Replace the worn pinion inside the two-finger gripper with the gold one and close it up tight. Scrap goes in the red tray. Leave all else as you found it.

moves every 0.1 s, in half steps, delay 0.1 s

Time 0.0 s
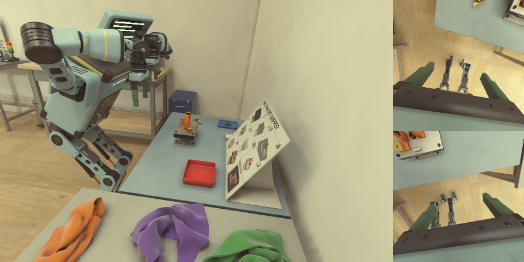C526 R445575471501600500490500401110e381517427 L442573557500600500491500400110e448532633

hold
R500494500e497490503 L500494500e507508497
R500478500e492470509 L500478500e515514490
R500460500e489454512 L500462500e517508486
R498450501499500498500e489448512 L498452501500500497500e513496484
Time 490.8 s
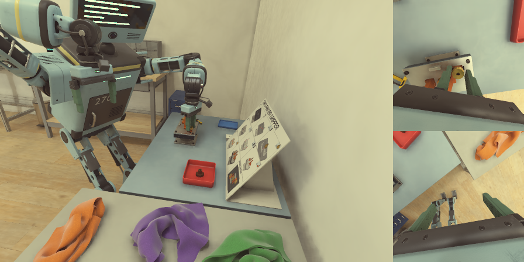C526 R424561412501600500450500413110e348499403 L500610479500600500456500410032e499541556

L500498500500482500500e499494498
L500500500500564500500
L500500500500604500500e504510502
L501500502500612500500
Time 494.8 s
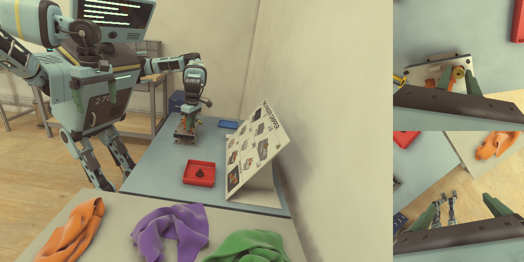C526 R424561412501600500450500413110e348499403 L500610479500600500456500410032e499541556

L500500500500482500500
L500500500498564501500
L500500500500604500500e503510503
L500500500500612500500
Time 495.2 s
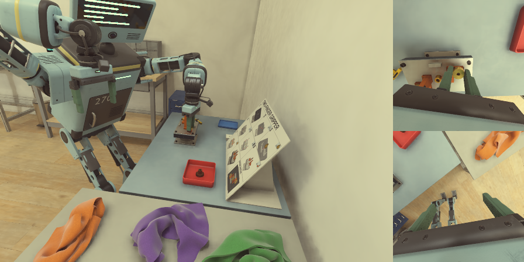C526 R424561412501600500450500413110e348499403 L500610479500600500452500412026e499541556

L500500500500612500500e502508499
L500500500500610500500
L500500500499612498500
L500500500500610500500e501506502
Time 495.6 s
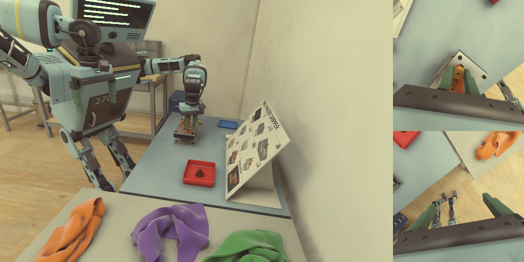C526 R424561412501600500450500413110e348499403 L500610479500600500403500477026e499543556

L501500502500612500500
L501500502499596498510
L503500500499520498506e500498500
L502500499500436500500
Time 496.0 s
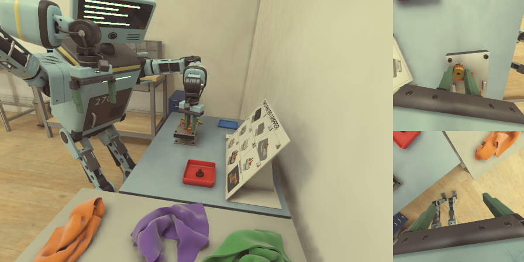C526 R424561412501600500450500413110e348500403 L500610479500600500411500546034e500546557

L499500498500396500500
L498502501501388502500e498490494
L500500500501388502500
L500498500500390500500
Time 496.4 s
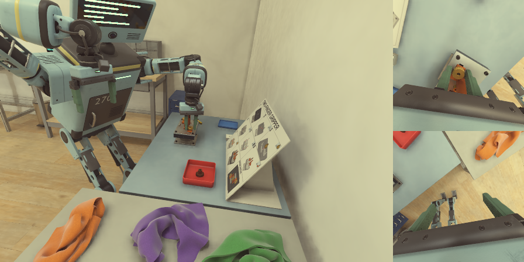C526 R424561412501600500450500413110e348499403 L500610479500600500404500472032e500544556

L500500500500390500500e499488498
L500500500500388500500
L500500500500388500500
L500500500500406500485e496486498
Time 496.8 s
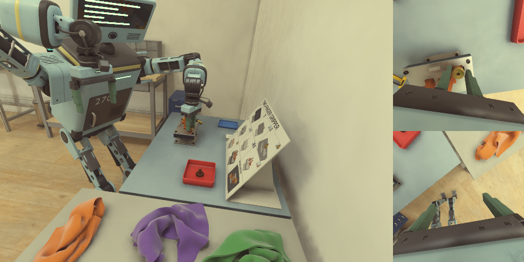C526 R424561412501600500450500413110e348499403 L500610479500600500456500410032e499542556

L500500500500482500500
L500500500500564500500
L500500500500604500500
L500500500500612500500e503510503
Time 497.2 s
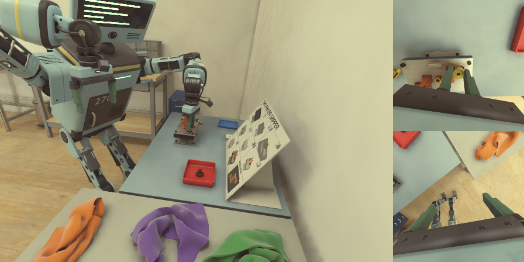C526 R424561412501600500450500413110e348499403 L500610479500600500452500412025e499541556

L500500500500612500500
L500500500500610500500e501506502
L500500500500612500500
L500500500499612498500
